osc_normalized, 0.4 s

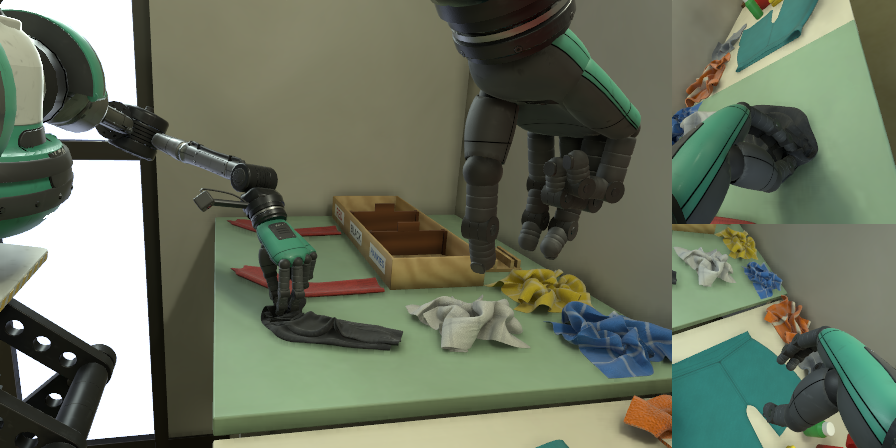R 503 -380 278, -1 1 -100, 89 45 0, 49, tips 15 15 125, 23 79 126, 6 79 126, -10 40 66, -22 39 59. L 413 112 21, 3 -9 -100, -41 91 -9, 0, tips 17 -42 122, 24 -56 125, 7 -55 124, -10 -43 56, -22 -42 51. Base. Camera 312 -685 377, 22 94 -26, 98 -21 4

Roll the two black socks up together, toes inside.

[0.000, 0.000, 0.000, 0.000, 0.000, 0.000, -0.03, 0.000, 0.000, 0.000, 0.000, 0.000, 0.000, 0.000, 0.000, 0.000, 0.000, 0.000, 0.000, 0.000, 0.000, 0.000, 0.004, -0.013, 0.034, 0.092, 0.039, 0.004, 1.00, -0.004, -0.010, -0.004, 0.000, 0.000, 0.000, 0.000, 0.000, 0.000, 0.000, 0.000, 0.000, 0.000, 0.000, 0.000, 0.000, 0.000, 0.000]
